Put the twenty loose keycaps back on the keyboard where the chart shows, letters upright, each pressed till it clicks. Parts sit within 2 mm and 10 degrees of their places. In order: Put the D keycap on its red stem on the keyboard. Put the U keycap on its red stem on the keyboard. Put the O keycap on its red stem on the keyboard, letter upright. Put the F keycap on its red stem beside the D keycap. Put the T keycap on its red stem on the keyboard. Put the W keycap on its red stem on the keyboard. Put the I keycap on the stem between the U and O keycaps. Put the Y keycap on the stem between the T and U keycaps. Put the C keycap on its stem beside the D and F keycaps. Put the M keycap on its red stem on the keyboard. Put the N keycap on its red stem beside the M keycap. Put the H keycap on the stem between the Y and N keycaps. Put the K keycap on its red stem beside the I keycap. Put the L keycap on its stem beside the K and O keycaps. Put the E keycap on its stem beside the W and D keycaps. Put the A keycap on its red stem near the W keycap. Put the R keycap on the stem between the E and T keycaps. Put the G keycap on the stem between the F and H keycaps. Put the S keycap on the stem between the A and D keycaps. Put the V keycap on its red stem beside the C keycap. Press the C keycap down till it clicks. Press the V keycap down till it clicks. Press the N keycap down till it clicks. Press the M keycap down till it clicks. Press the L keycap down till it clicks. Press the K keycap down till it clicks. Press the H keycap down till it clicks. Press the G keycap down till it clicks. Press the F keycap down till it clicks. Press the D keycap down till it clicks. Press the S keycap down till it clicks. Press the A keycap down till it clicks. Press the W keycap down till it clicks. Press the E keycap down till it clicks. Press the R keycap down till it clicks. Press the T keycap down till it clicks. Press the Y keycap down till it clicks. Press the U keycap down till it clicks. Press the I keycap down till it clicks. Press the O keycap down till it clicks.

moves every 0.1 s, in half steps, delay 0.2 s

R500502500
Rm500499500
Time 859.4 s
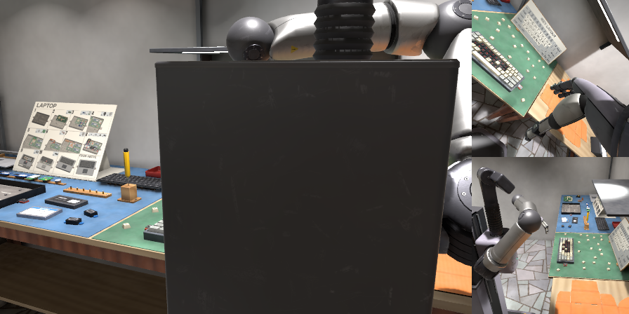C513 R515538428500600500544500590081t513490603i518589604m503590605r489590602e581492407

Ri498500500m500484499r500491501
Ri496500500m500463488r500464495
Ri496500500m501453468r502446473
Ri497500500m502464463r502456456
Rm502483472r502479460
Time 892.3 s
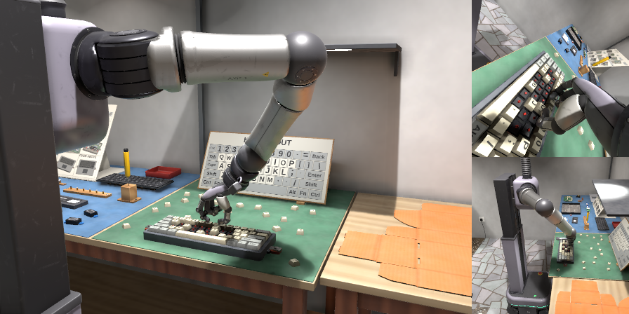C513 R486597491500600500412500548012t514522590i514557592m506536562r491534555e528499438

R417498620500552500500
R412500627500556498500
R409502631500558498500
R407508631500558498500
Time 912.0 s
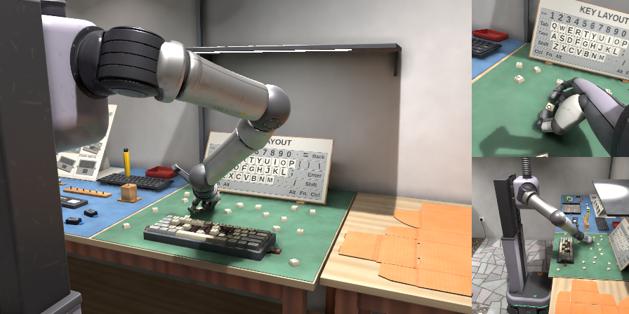C513 R473604536454581536561500579016t514520591i514559592m506536562r491534556e517523457

R495486503475500467500t500504499i500496499r500500499e482450550
R495486503464500451500t500500501i500501500r500500501
R495484503453500441500
R496484501451498439500t500499500i500501500
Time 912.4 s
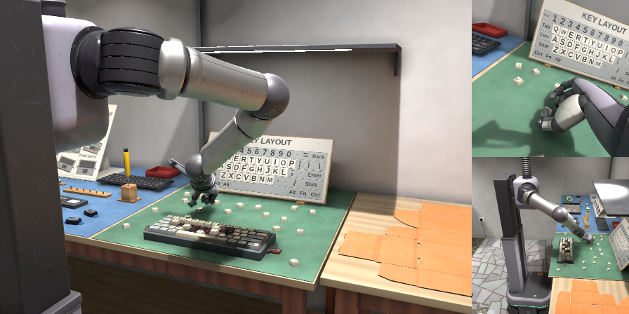C513 R473601536466590527562500579011t514523590i514556591m506536562r492534555e515516464

R496486499458500448500
R498490498470500461500
R498496498482500477500r500500499
R503498496
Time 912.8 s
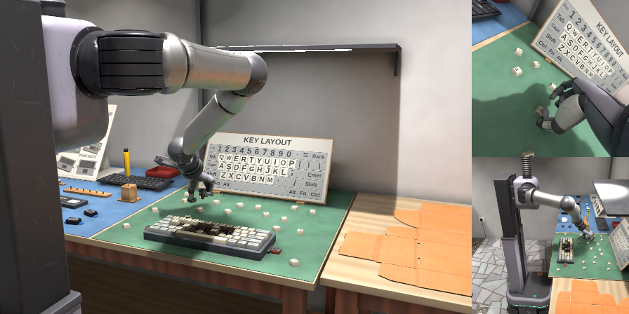C513 R473599535493600506561500579012t514522590i514557591m506536562r492534556e507508475

R503504496
R503508496
R501512496
R500512498
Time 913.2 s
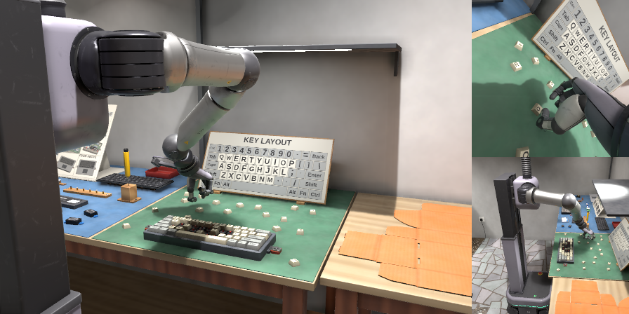C513 R474599534500600500561500579012t514522590i514557591m506536562r492534555e503506478

hold
hold
hold
R498502500
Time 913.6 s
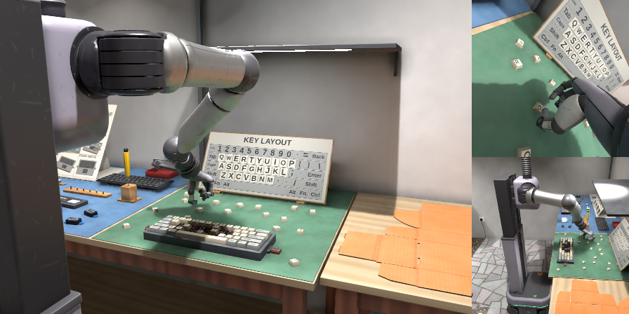C513 R474600534500600500561500579012t514522590i514557591m506536562r492534555e503507478

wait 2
R498512500
R498522500
R498530500
R498530500
R498526498
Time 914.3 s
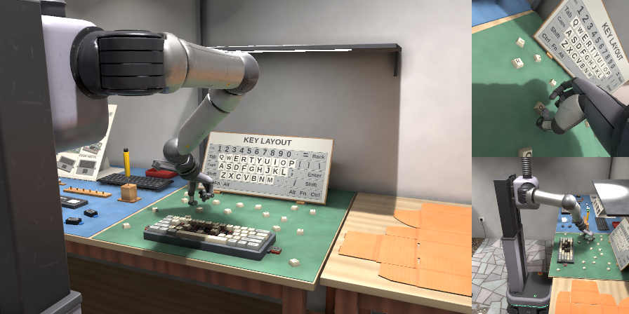C513 R474602534500600500561500579012t514522590i514557591m506536562r492534555e502509479

R498522498t500504500i500496500
Rt500505500e503512496
Ri500496500
Ri500496500
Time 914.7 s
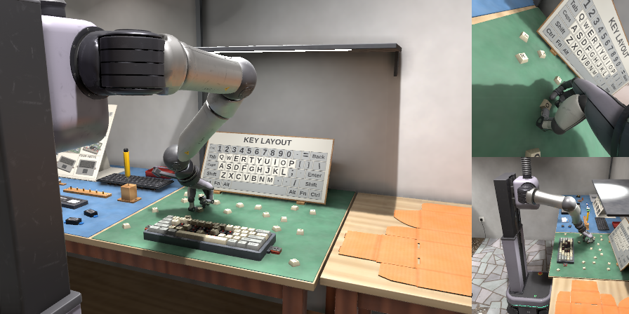C513 R474606534500600500561500579010t514523590i514555591m506536562r492534555e501511479

Ri500496500
Rt500497500i500500501
Rt500500499i500498499m499500499r500500499
Rm500500497r500500498
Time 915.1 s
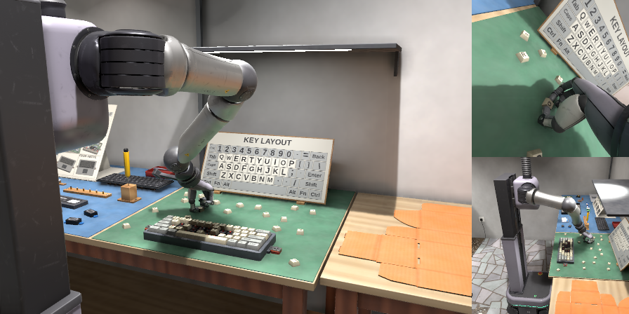C513 R474607534500600500561500579006t514526591i515552592m506536562r492534555e501512479

R498502500t501503499i501496498r500500497
Rm500500497
Rm500500497r500500498
Rt500503499r500500498
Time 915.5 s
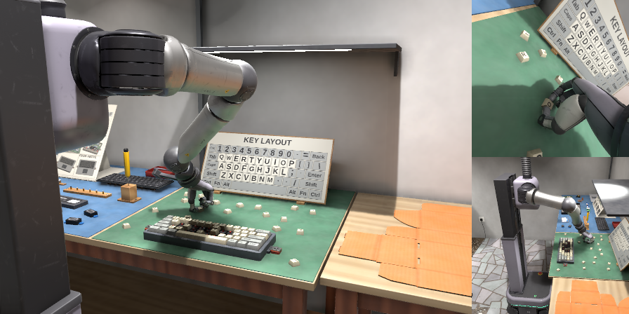C513 R474607534500600500561500579006t514525590i515551591m506537559r492534553e501512479

Ri500497499m500500498r500501498
hold
hold
R498496500
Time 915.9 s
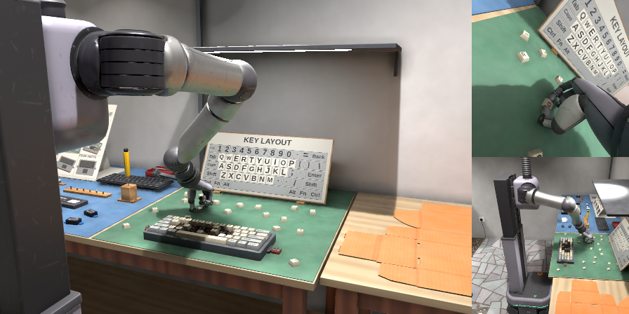C513 R474607534500600500561500579006t514525590i515551591m505537556r492534550e501512479

R498488498
R504472487500508500500
R513458472500520500500
R523454447500538498500
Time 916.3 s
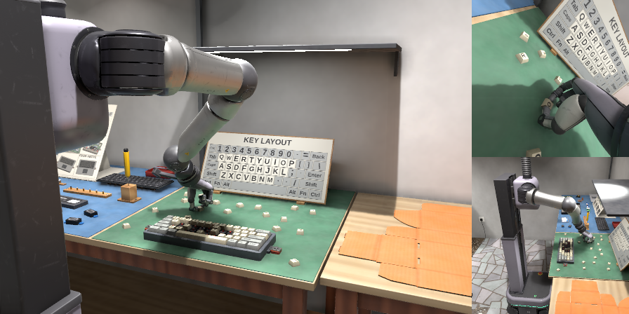C513 R474605534500600500562500579006t514525590i515551592m505537556r492535550e502511478

R533458426500554498500
R540468407500568500500
R546478394500578500500
R551488387500584500500e541506458
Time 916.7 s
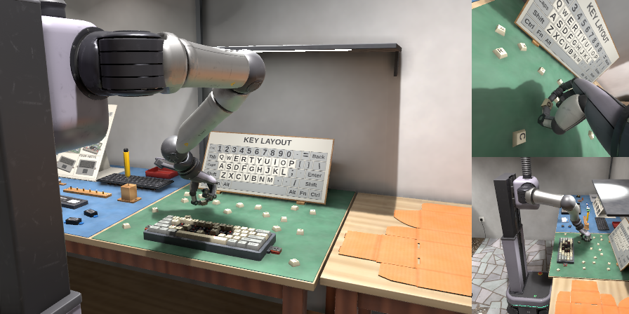C513 R479598523500600500580500560006t514525590i515551592m505537556r492535550e507506475

R552496383498586498500e542512454
R552500383498586498500e543518448
R552502383498586500500
R549502391498582500500
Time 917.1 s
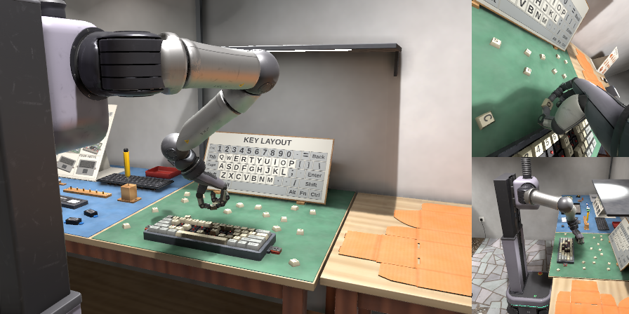C513 R487596507499600501598500522006t514525590i515551592m505537556r492535550e512507469

R545502400498574500500
R534506420498560498500
R524510441498544498500
R514512466
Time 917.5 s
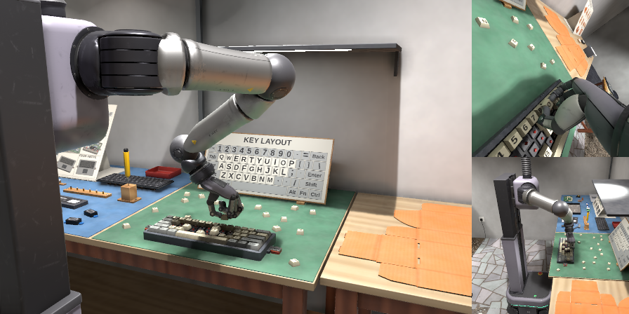C513 R495596489499600501597501477006t514525590i515551592m505537556r492535550e519509460

R507512483500512500500
R501510494500504500500
hold
hold
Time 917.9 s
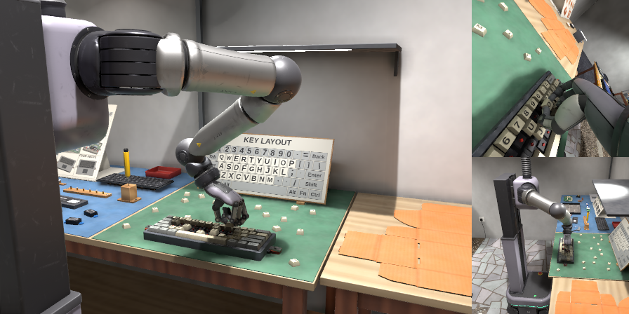C513 R498598483500600500593500462006t514525590i515551592m505537556r492535550e522510455

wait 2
R498504500500502500500
R498508500500504500500
R496512499
R496512499
